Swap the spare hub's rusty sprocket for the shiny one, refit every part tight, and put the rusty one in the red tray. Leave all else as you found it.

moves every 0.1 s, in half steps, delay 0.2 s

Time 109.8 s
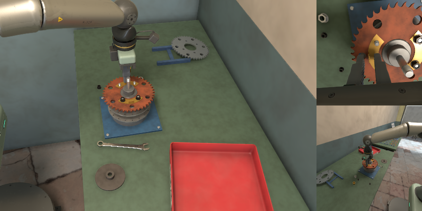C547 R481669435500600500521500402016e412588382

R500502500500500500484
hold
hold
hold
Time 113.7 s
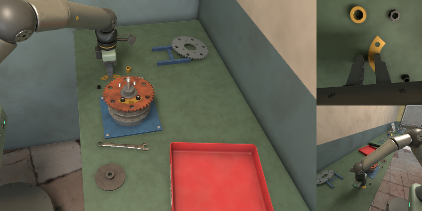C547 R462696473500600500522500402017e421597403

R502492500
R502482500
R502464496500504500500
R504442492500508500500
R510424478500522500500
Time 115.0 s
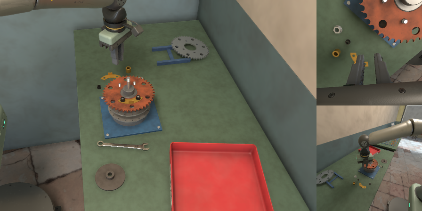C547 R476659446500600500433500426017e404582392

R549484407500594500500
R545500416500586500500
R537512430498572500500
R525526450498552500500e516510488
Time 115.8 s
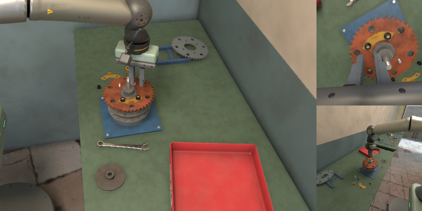C547 R491660416500600500402500522017e407584387

R500510502
hold
R500500500
hold
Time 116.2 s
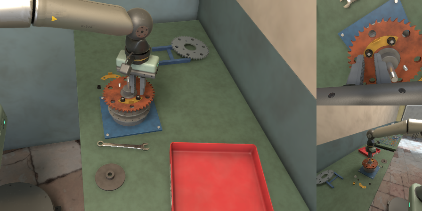C547 R491664416500600500403500523017e408584387

R500502500500504500500
R500508500500510500500
R500516500500512500500
R500524500
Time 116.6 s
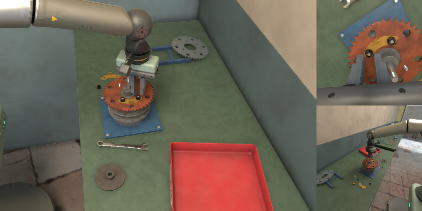C547 R491665416500600500403500526017e408584388

R500524500500502500500
R502518500
R500510500
hold
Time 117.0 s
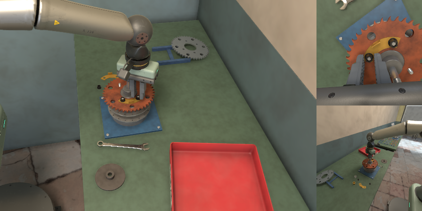C547 R491669416500600500404500529017e409585388

R500500500
R500500500500500500484
R500500500
hold
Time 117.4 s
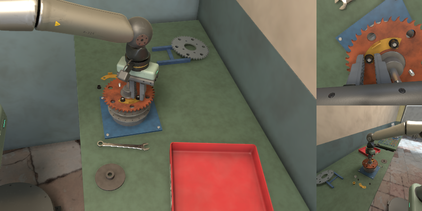C547 R491670416500600500404500529011e409585388

hold
R500500500500496500500
R500500500500476500500
R500500500500448500500
R500500500500420500500e506506478
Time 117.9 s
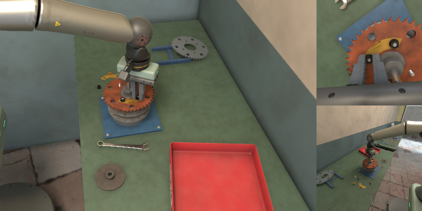C547 R491670416500600500403500522011e409585387

R500500500500400500500
R500500500500392500500
R500500500500392500500
R500500500500392500500e510510472
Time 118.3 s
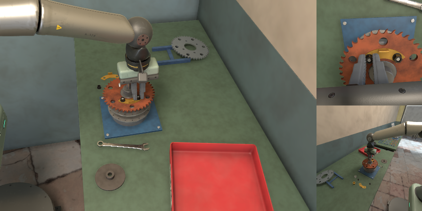C547 R491670416500600500411500454011e410587383

R500500500500390500500
R500500500500390502500
R498500500500392502500e512514470
R498500500500390500500
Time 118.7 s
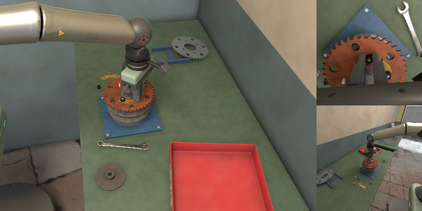C547 R491670416500600500474500404011e412589377

R498500500500390500500
R498500500500392500500e514518470
R498500500500390500500
R500500500500390500500
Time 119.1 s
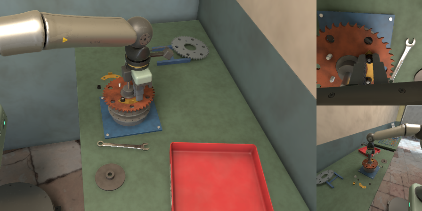C547 R491670416500600500553500415011e415592371

R500500500500392500500
R500500500500392500500e516526470
R500500500500390500500
R500500500500390500500
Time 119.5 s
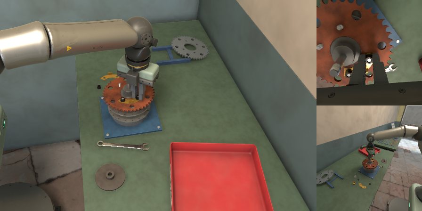C547 R491670416500600500598500482011e418597364

R500500500500390500500e516530472
R500500500500390500500
R500500500500396500500
R500500500500412500500e514526482
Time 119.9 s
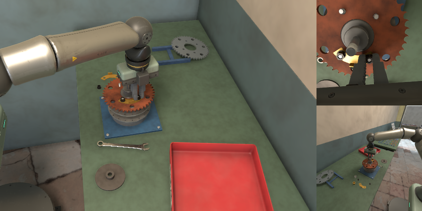C547 R491670416500600500579500561011e421603359

R500500500500434500500
R500500500500464500500
hold
hold
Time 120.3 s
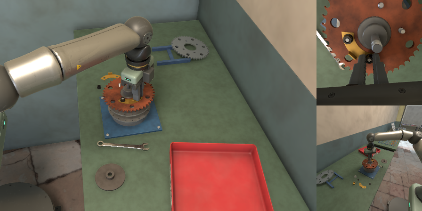C547 R491670416500600500540500592011e423607356

R500500500500500500510
R500500500500500500506
hold
hold
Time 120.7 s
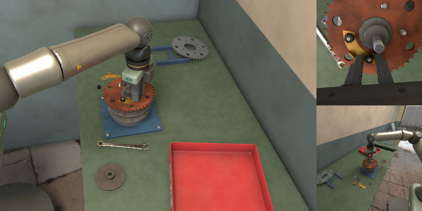C547 R491670416500600500540500592017e423607356

R500498500500504500500
R500492500500516500500
R500484500500534500500
R500488500500566500500
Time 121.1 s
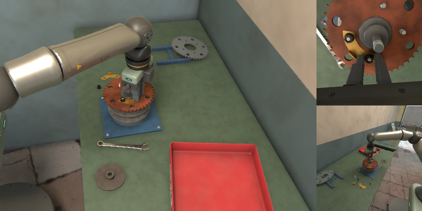C547 R491669416500600500545500590017e423606356

R500496500500594500500e488476516
R500500500500606500500
R500500500500610500500
R500498500500610500500
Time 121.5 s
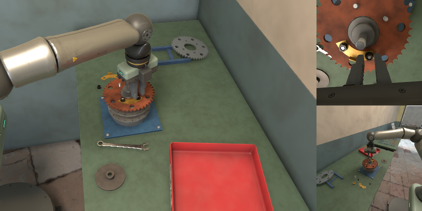C547 R491667416500600500589500546017e420601360

R500500500500608500500e486478524
R500500500500608500500
R500500500500608500500
R500498500500608500500e486480526
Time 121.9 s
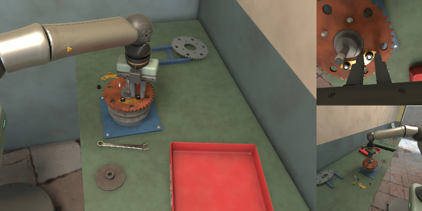C547 R491667416500600500594500465017e417595366

R500500500500608500500
R500500500500608500500
R500500502500608500500
R500500500500608500500e490488522
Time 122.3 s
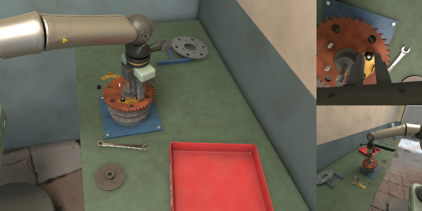C547 R491667416500600500538500408017e414591373

R500500498500608500500
R500500500500608500500
R500500502500610500500
R500500500500608500500e490490522
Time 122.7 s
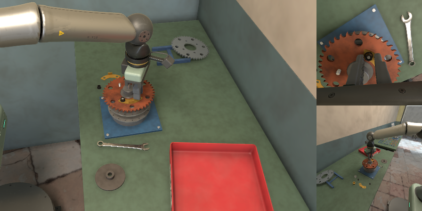C547 R491667416500600500458500409017e412588378

R500500498500608500500
R500500500500608500500
R500500502500608498500
R500500500500610500500e492494518
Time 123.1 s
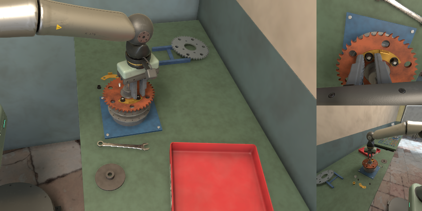C547 R491667416500600500405500469017e410586384

R500498498500610500500
R500500498500608500500
R498502502500602500500
R500510500500578500500
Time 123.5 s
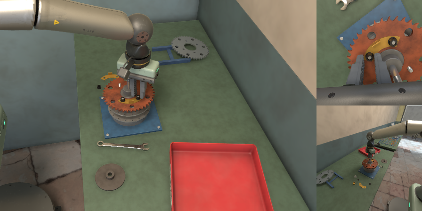C547 R491667416500600500413500549017e408585389

R500514500500550500500
R500510500500524500500
R500504500
hold
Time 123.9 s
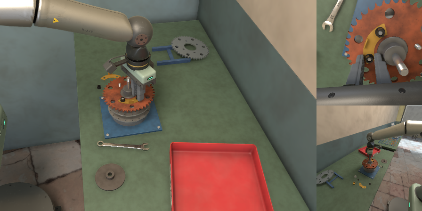C547 R491669416500600500440500580017e408585392

R500500500500500500483
R500500500
hold
hold
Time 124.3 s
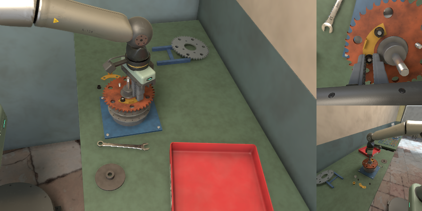C547 R491669416500600500441500581011e408585392

R500500500500496500500
R500500500500482500500e502502490
R500500500500462500500
R500500500500430500500
R500500500500404500500
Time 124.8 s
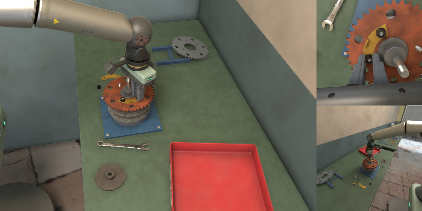C547 R491669416500600500430500571011e408585390

R500500500500396500500
R500500500500394500500e508506474
R500500500500392500500
R500500500500392500500
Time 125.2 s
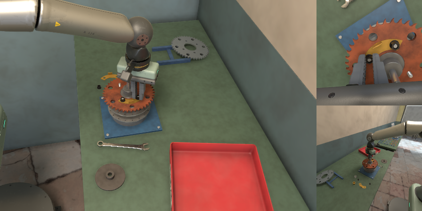C547 R491669416500600500400500503011e410586386

R500500500500392500500e508508474
R498500500500392500500
R498500500500392500500
R498500500500392500500e510512472
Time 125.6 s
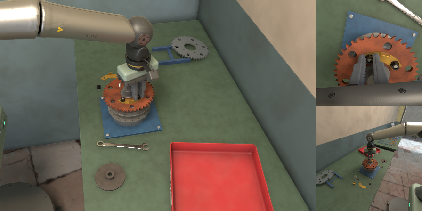C547 R491669416500600500430500429011e411588380

R498500500500392500500
R498500500500394500500
R498500500500394500500
R498500500500392500500e514518468
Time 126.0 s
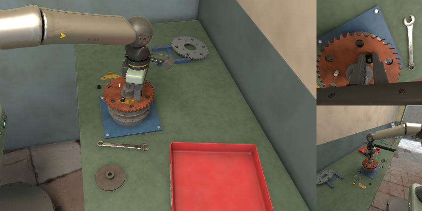C547 R491669416500600500504500400011e413590375

R498500498500392502500
R498500498500392502500
R498500498500392500500
R498500498500392500500e516524470
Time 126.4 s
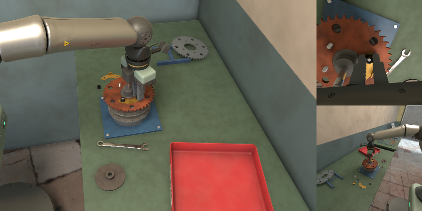C547 R491669416500600500576500435011e416594368

R498500498500392500500
R500500498500394500500
R500500498498394500500e518528474
R500500498498392500500
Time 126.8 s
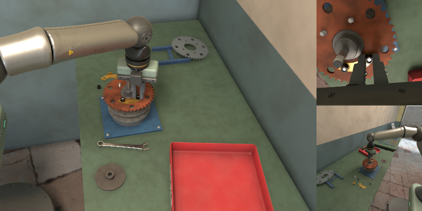C547 R491669416500600500599500510011e419599362

R500500498500392500500
R500500498500396500500e516530478
R500500498500420500500
R500500498500448500500
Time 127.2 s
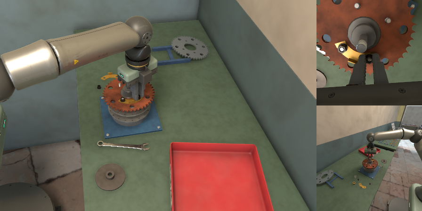C547 R491669416500600500561500579011e423605357

R500500498500474500500
hold
hold
R500500498500500500510
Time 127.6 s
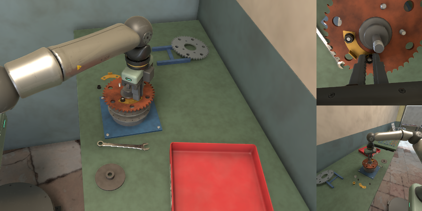C547 R491669416500600500540500592011e424607356

R500500498500500500506
R500500500500504500500
R500492502500518500500
R500486502500536500500
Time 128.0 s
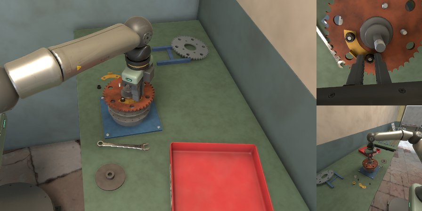C547 R491669416500600500540500592017e423607356

R500488500500566500500e490480514
R500496500500594500500e488476518
R500500500500608500500
R500500500500608500500
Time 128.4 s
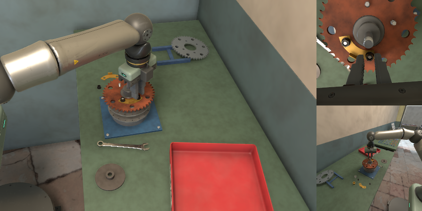C547 R491667416500600500578500563017e421603359

R500498500500608500500e486474524
R500498500500608500500
R500500500500610500500
R500500502500608500500e486480526
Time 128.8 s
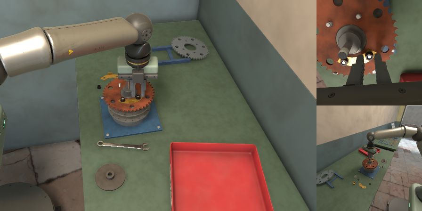C547 R491667416500600500599500485017e418597364

R500500500500608500500
R500500498500608500500
R500500500500608500500
R500500500500608500500e490486524
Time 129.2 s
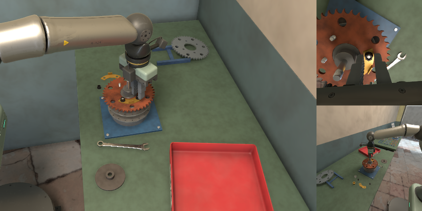C547 R491667416500600500556500417017e414592371

R500500500500608500500
R500500500500608500500
R500500502500608500500
R500500500500610500500e490490522
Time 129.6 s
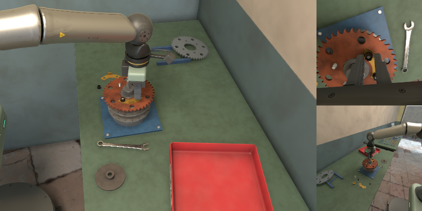C547 R491667416500600500478500402017e412589377

R500500500500608500500
R500500500500608500500
R500500500500608498500
R500500500500608498500e490492520
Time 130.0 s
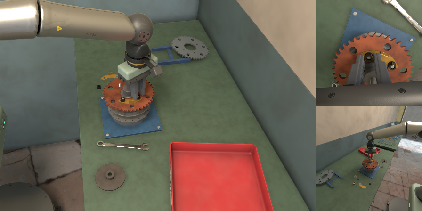C547 R491667416500600500413500450017e410587382

R500500500500608500500
R500500500500610500500
R500498500500610500500
R500500500500604500500
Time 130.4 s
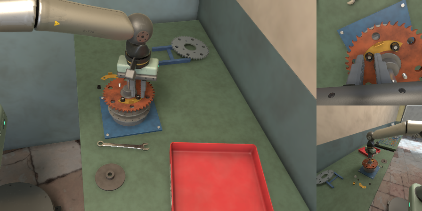C547 R491667416500600500405500530017e409585388

R500510500500578500500e498500510
R500516500500548500500
R500512498500524500500
hold
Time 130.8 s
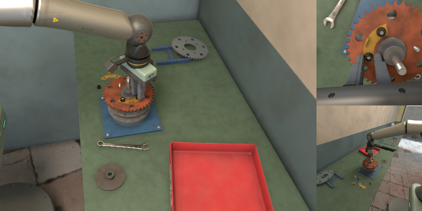C547 R491669416500600500438500579017e408585391

hold
R500500500500500500483
R500500500
hold
